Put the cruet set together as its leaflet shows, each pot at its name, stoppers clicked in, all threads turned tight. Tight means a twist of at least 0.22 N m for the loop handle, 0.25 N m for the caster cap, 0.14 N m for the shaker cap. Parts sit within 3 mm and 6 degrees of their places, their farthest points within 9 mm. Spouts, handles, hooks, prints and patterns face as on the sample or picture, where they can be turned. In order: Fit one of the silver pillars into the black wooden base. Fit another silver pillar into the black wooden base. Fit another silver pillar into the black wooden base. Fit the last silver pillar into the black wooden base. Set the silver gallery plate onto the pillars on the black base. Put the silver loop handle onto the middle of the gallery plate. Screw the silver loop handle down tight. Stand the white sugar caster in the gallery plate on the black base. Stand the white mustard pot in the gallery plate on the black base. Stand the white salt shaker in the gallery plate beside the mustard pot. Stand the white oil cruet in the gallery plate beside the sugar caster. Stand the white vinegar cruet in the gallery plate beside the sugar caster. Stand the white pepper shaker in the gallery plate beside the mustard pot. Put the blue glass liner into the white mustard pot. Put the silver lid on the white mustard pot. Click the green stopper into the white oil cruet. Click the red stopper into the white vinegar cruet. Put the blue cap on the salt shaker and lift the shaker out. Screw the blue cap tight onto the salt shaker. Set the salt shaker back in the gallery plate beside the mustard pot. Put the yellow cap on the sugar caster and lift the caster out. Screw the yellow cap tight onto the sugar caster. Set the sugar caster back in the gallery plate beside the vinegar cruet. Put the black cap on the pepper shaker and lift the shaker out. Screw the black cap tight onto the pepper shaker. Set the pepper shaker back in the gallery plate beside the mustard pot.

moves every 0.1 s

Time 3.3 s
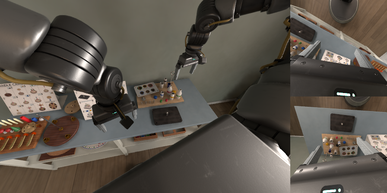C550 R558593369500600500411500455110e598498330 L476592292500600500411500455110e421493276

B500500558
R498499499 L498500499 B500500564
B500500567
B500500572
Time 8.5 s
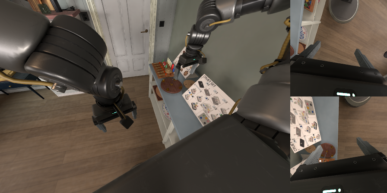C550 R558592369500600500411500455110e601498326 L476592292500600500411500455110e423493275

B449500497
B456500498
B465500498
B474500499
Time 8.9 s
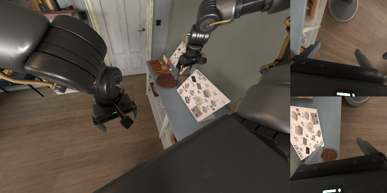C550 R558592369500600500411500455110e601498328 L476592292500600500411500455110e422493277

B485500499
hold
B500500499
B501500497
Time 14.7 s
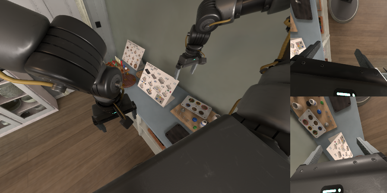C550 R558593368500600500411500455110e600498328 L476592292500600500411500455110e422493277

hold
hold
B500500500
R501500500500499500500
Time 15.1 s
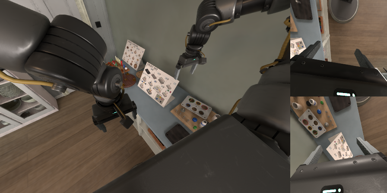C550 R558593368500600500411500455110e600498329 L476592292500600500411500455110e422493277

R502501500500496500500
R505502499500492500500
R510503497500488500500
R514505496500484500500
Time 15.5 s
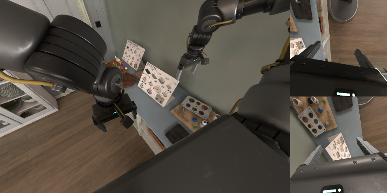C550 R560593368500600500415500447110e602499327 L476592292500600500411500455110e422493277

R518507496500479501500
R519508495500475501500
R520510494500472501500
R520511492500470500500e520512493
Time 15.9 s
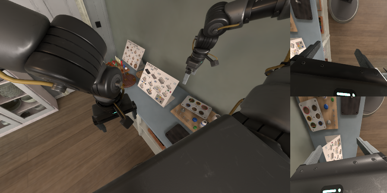C550 R567597366499600500437499423110e608501325 L476592292500600500411500455110e422493277

R520513491500468501500
R520514490500466501500
R519515489500465501500
R518515488500464502500
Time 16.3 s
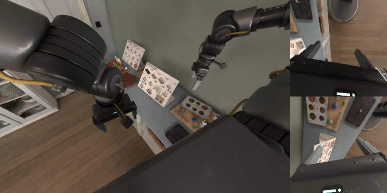C550 R575602362497600499477498403110e616507322 L476592292500600500411500455110e422493277

R515516487500464502500
R513516487500466502500e517517493
R510515487500468502500e515517494
R509514488500470502500
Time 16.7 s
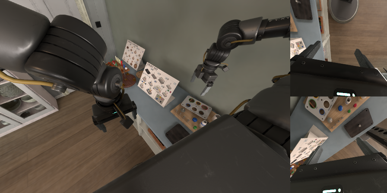C550 R581608357495600497523498403110e623513319 L476592292500600500411500455110e422493277

R507513490500474502500
R505511491500478502500
R503509493500482502500
R502507494500486502500
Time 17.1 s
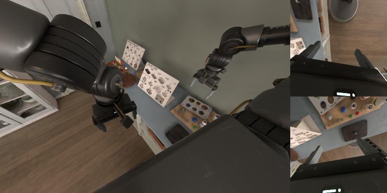C550 R583613354493600495553499415110e626517317 L476592292500600500411500455110e422493277

R501504497500492501500
hold
R500500499
hold
hold
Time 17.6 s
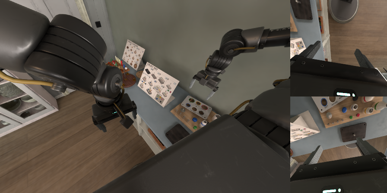C550 R584614353493600495559500419110e627518317 L476592292500600500411500455110e422493277

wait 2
R501500500
R503502500500501501500
R506503500500502501500
R508505500500504502500
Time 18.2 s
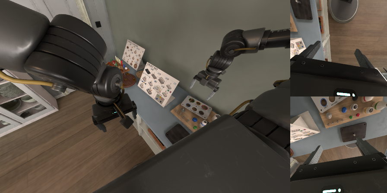C550 R585615353492600495558500418110e629519316 L476592292500600500411500455110e422493277

R511507500500505502500
R512510499500506503500
R513513499500506503500
R513516498500506504500
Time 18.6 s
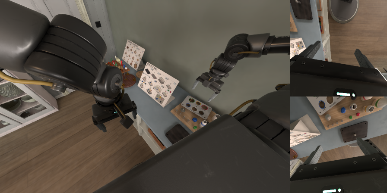C550 R589618353488599495551502414110e633524312 L476592292500600500411500455110e422493277

R512519498500507504500e512519490
R510522497499507505500e513524490
R507525496498506505500e511528493
R504528496498505505500e509530495
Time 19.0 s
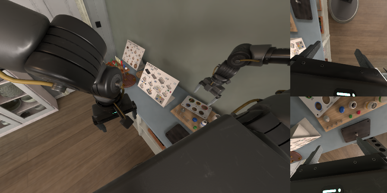C550 R593626352482598496544504410110e638533308 L476592292500600500411500455110e422493277

R500531497498504505500e507531498
R496532497498503505500e505532500
R492533498497502505500e502534504
R487532498497501504500e498533509
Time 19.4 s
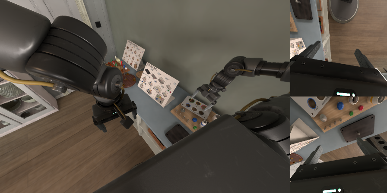C550 R592640351473596493538504408110e640546308 L476592292500600500411500455110e422493277

R485531499497499503500e494529512
R483529502498497503500
R483529503498496502500
R482525504499496501500e487520518 Le499500500
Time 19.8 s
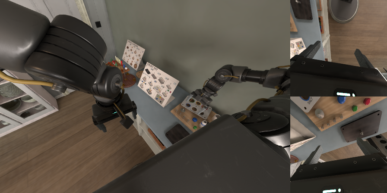C550 R586652351470595489541502409110e637557313 L476592292500600500411500455110e422493277

R483522506499495499500e486515519
R484518510500494498500e483511523
R486516510501493497500e483507522
R490512511501494497500e484503520
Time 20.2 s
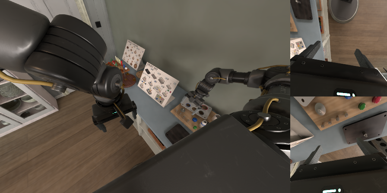C550 R580660354472595486548501412110e631562322 L476592292500600500411500455110e422493277

R492509512502494497500e485501518
R495506512502494496500e485499518
R497504512502495496500e487497515
R499502512502496496500e488497514
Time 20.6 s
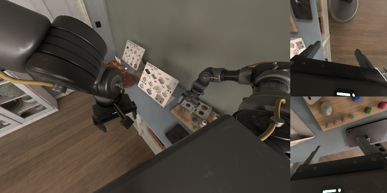C550 R578663359478597486555501416110e625562328 L476592292500600500411500455110e422493277

R500501511502496497500e490495511
R501500509502497497500e492495509
R500499507501498498500e494496506
R501499504501499498500e496499505
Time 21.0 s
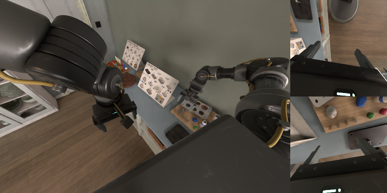C550 R578663363482598487558500419110e622560332 L476592292500600500411500455110e422493277

hold
R500500500
hold
hold
R497505503500500500480
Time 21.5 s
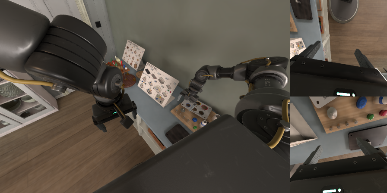C550 R578663364483598488559500419110e621560332 L476592292500600500411500455110e422493277

R494513508500500500460
R491526513499500501460
R489536516499501501460
R490542514499500501460
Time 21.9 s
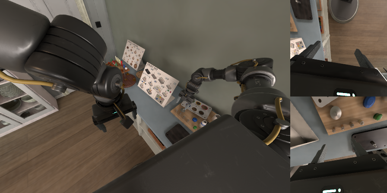C550 R576670367482598487559500419076e615565338 L476592292500600500411500455110e422493277

R493541510500500501460
R497533505500500500467
R498523502
R499511500501500500500
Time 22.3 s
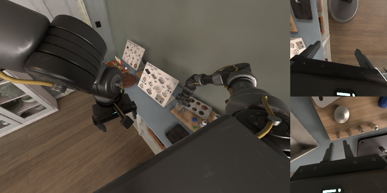C550 R573685371482597486559499419029e606573341 L476592292500600500411500455110e422493277

hold
hold
R500500500
hold
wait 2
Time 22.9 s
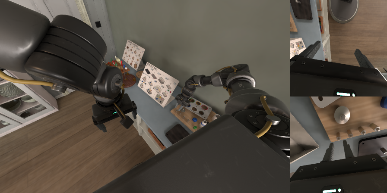C550 R573686371482597487559500419029e607574341 L476592292500600500411500455110e422493277

R500506499
R501513499
R501520499
R501523500
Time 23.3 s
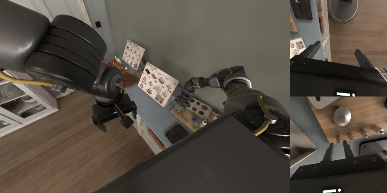C550 R574692371482597487559500419029e605577342 L476592292500600500411500455110e422493277

R501520500
R500513500e492507503
R500506500
hold
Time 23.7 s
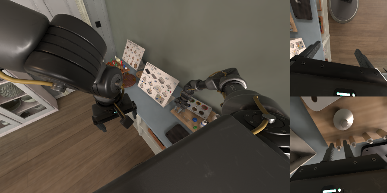C550 R574697371482597487559500419029e602580342 L476592292500600500411500455110e422493277

hold
R500499500500501500471
hold
hold
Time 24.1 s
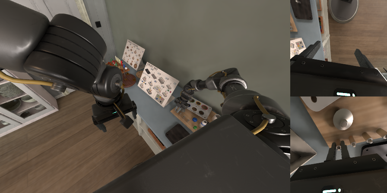C550 R574696371481597487558500418015e602580342 L476592292500600500411500455110e422493277

hold
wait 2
R500497499
R500495499
R500491500
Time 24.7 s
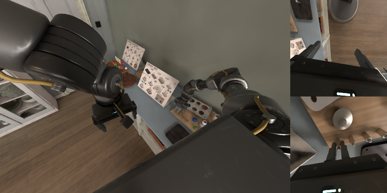C550 R574696370481597487558500418014e602579342 L476592292500600500411500455110e422493277

R499488500
R500480498
R500472493
R500468483500501500500
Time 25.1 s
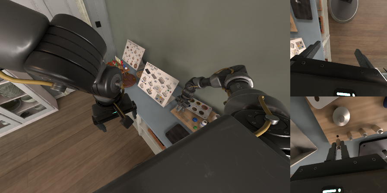C550 R574688369482597487558500418014e607574341 L476592292500600500411500455110e422493277

R501470470500503500500
R502478456499505500500
R502487447499506500500
R502495442499506500500
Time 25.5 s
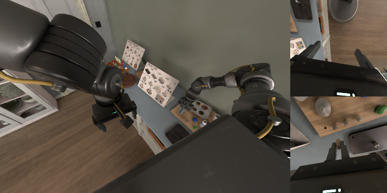C550 R574680355481598488553500415014e619568333 L476592292500600500411500455110e422493277

R502497442500506501500
R502498442500506501500
R502498441500506500500e520493479
R501498441499506500500e516494482
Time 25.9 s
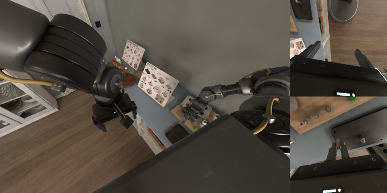C550 R575679335480597490547500412014e629566323 L476592292500600500411500455110e422493277

R501497442500506500500e514495483
R502498442499506500500
R502498442500506501500
R502498441500506501500
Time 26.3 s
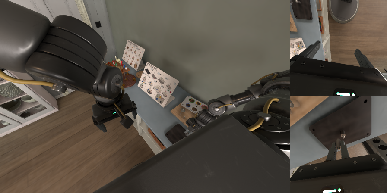C550 R576678309479597491538500408014e634565317 L476592292500600500411500455110e422493277

R502497442500506500500
R502498445499505500500
R502500449499505500500
R501504456500505500500e502517491
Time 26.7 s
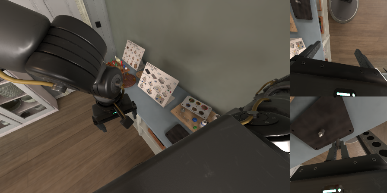C550 R576678287479597493531500405014e636567313 L476592292500600500411500455110e422493277

R501510464500504500500e500522493
R501518474500503501500e495527496
R501524483e492528499
R500523491e493523498
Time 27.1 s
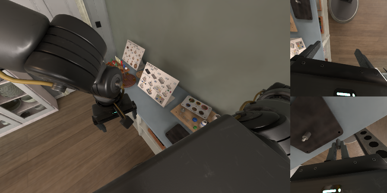C550 R577684276478597494527500404014e635577311 L476592292500600500411500455110e422493277

R500518497
R500510499
hold
hold
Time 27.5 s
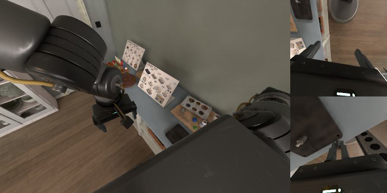C550 R577689275478597494527500404014e633582311 L476592292500600500411500455110e422493277

hold
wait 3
R500504500
R500509500
R500512500
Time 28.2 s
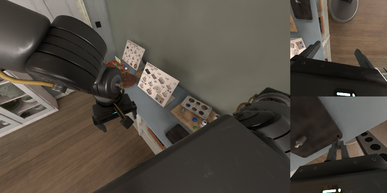C550 R577691275478597494527500404014e633583311 L476592292500600500411500455110e422493277

R501513500
R500512500
R500510500500501499500
R500507500
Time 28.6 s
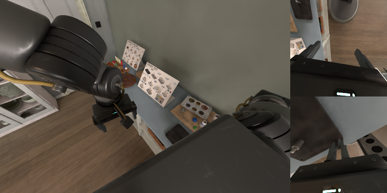C550 R577696275478597494527500404014e631586311 L476592292500600500411500455110e422493277

R500506500
hold
hold
R500501500500500500514 L497502499501494500500
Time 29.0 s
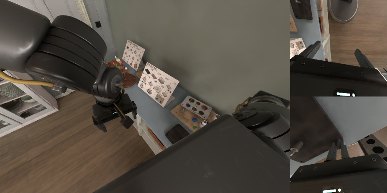C550 R577697275479598494526500404014e630587311 L476592292500600500411500455110e422493277

R500500500 L493504499501487501500
R500495500 L486506498502476502500
R499487500 L480509497503467503500
R499479500 L476511495504460504500
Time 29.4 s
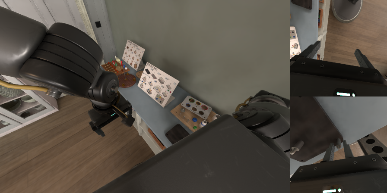C550 R577696275479598494526500404028e631586311 L472594292498600502423499436110e420494278

R500474502501499500500 L474511495504457505500e496502500
R501472508 L474511494503456505500e498501500
R501474517500498499500 L475511494502457506500e498503501
R501482533500496498500 L475512494501457506500e496506503
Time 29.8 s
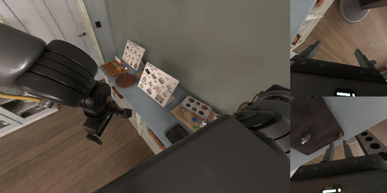C550 R577684278479598494528500404028e635576311 L461599289489599502478500402110e418495278

R501491547501494497500 L475512494500457506500e494508504
R502497557502493496500 L474512494499456506500e491509505
R502499560502493495500 L475512493499456506500e488511505
R503499561501493495500 L476511492498457505500e484512503
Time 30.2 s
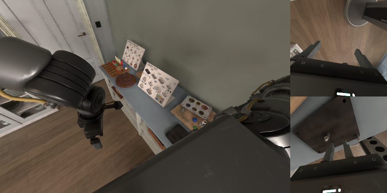C550 R578682298484599495536501407028e635569314 L451604287482598493536500407110e415499280

R503499561501493495500 L477511492497457505500
R503499561502493495500 L477511492496457504500
R502500561502493495500 L477512492496457504500
R501500560502493495500 L478512492495457503500
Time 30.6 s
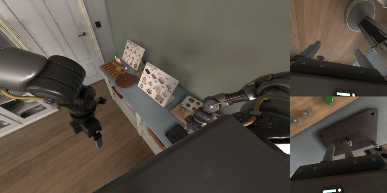C550 R579682320490599495544500410028e630569321 L443607284484597479578499437110e404505280

R502499561502493496500 L479512493495457503500e465518492
R502499561503493496500 L479511492494457502500e462519488
R502499559503494496500 L480511493494457501500e458520484
R501499552502494496500 L480511493494457500500e454523479
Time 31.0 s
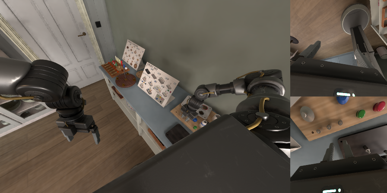C550 R580682346496600498553500415028e624571328 L434612281500594465600500499110e390513276

R501499545502495497500 L480512494494457499500e453524474
R500503535502496497500 L480511494495457498500
R501507524502497498500e485505512 L481511496495457497500
R501511514e488505509 L482511496496457497500
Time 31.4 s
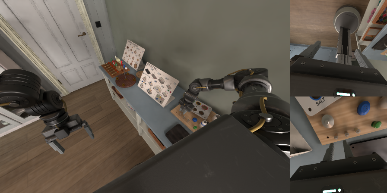C550 R580683361500600499558500418028e617573333 L427617279523591465583500555110e371523263

R501512507 L482511497496457496500
R500509502 L481510497497458495500
L480511499497458495500
L480511499498457495500e469525440
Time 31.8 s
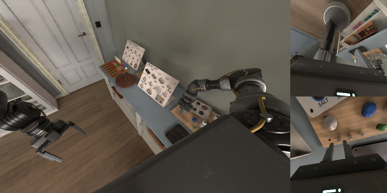C550 R580686363500600500558500418028e615574335 L419622278545587481539500592110e355534243

L479511500499457495500e475523439
L479510500500459494500e480522438
L481509501500463494500
L485507501500472496500
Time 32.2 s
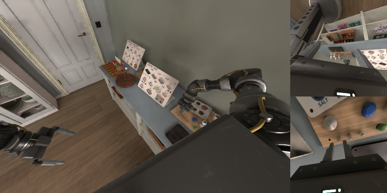C550 R580686363500600500558500418028e615575335 L411626278555583509484500599110e347543220

L490504501501481498500
L496502501501491499500
hold
L500500500500500500500
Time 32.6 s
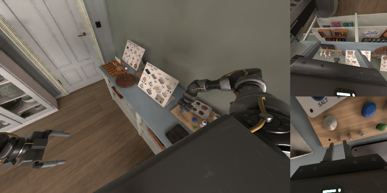C550 R580686363500600500558500418028e615575335 L408627278554582519467500594110e346546213

hold
hold
R500506500500499500500
R501514500
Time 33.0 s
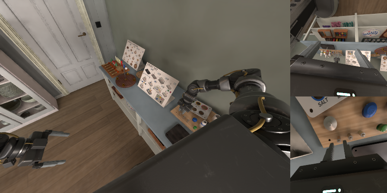C550 R580687363500600500558500419028e615575335 L408627278554582519467500594110e346546212

R501521499
R500523500
R500520500
R500513500
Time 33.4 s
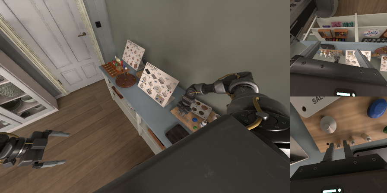C550 R581696363500600500559500419028e612580335 L408627278554582519467500594110e346546212

R500506500
hold
hold
R500500500500500500472
hold
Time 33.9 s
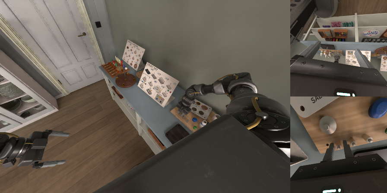C550 R581697363500600500559500419028e611581336 L408627278554582519467500594110e346546212

hold
hold
hold
hold
R500497500
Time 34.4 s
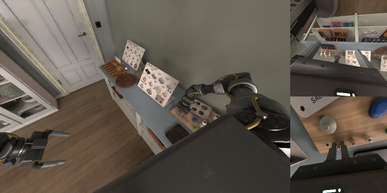C550 R581697363500600500559500419014e611581336 L408627278554582519467500594110e346546212

R500494500
R500491500
R500489500
R498483497500499500500
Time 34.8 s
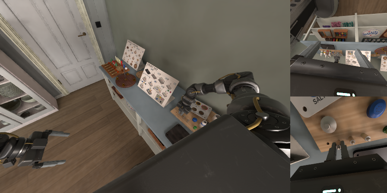C550 R581694363500600500559500419014e612579335 L408627278554582519467500594110e346546212

R494478492500497500500
R486479482500494500500
R478485472500491499500
R471492462500487500500 L500500500
